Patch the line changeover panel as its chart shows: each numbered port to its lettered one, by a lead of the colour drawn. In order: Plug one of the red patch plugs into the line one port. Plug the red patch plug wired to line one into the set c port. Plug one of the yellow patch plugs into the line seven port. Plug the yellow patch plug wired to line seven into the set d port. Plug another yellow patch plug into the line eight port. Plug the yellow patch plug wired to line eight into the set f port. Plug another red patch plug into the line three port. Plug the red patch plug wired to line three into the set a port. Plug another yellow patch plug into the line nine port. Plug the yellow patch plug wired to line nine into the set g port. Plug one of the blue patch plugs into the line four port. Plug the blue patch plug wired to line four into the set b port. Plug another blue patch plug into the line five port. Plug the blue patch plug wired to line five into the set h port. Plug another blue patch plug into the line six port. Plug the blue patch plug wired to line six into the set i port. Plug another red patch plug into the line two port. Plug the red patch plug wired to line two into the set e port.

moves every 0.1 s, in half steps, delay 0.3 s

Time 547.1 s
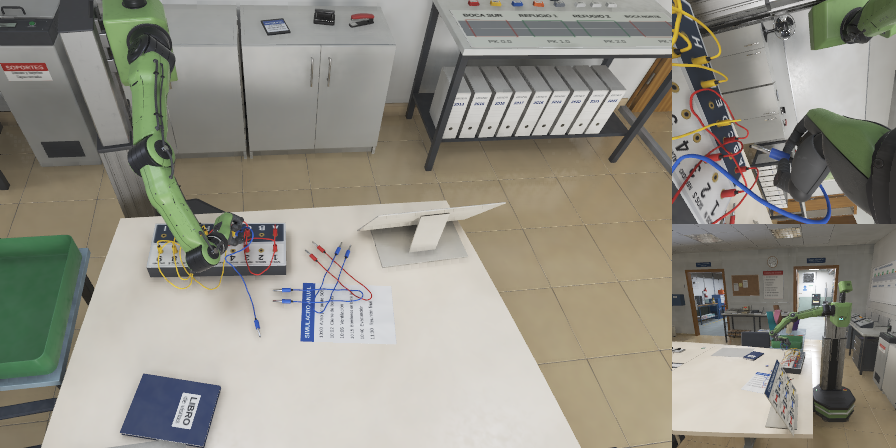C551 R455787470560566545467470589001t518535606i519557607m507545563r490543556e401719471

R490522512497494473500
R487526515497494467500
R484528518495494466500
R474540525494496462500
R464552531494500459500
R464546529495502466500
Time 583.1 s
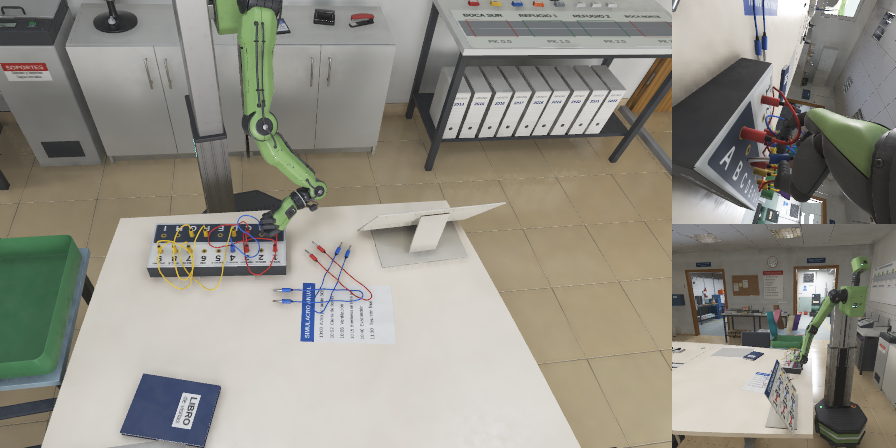C551 R463812496410543502494492400002t516533607i527555609m507545563r490544555e462735531

R500500500t502507496i502491495
hold
Rt501506497i501492496
Ri500493496
Rt501505497r500499500
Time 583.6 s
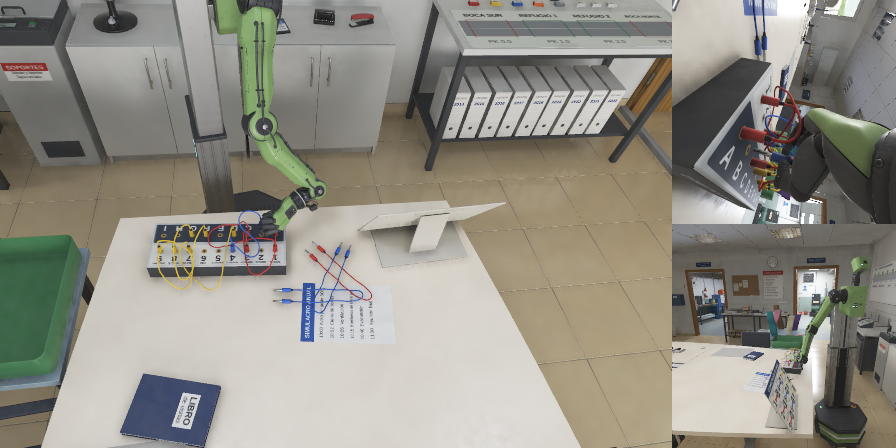C551 R463812496410543502494492400002t517534607i519556610m507545563r490544556e462735531

Rm500500501r500499501
hold
Rm500500502
Rt500505498r500500501
hold
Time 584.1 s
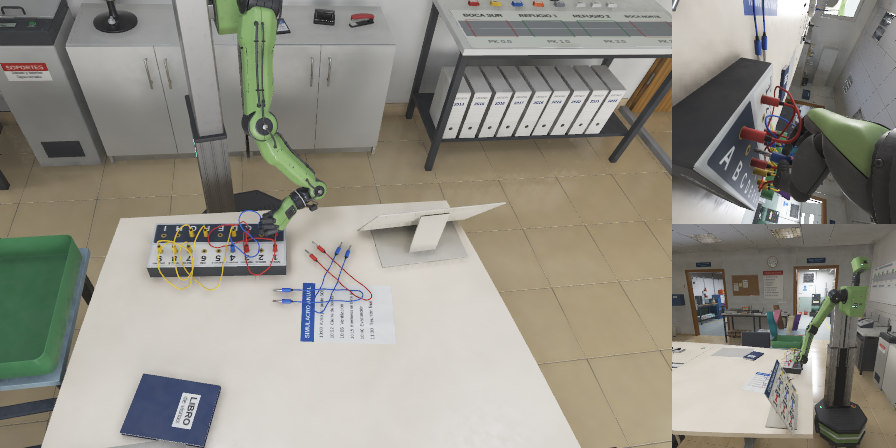C551 R463812496410543502494492400002t518533607i519556610m507545563r490543556e462735531

R500500500504492496500i501494497r500499501
R500500500510484493500m500500501
R497500500513478491500
R499500501515474486500
R499500501515476486500
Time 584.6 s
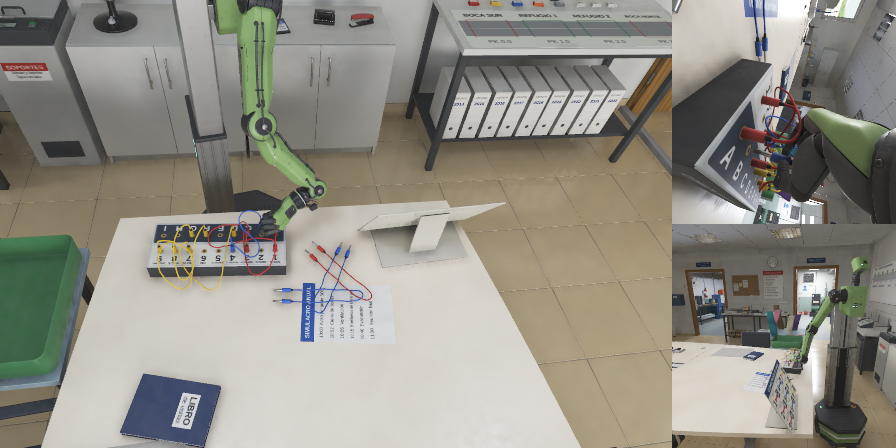C551 R463812496410544501496494400002t517533607i519556610m507545565r490542558e461734531

R499502501512482489500
hold
hold
hold
hold
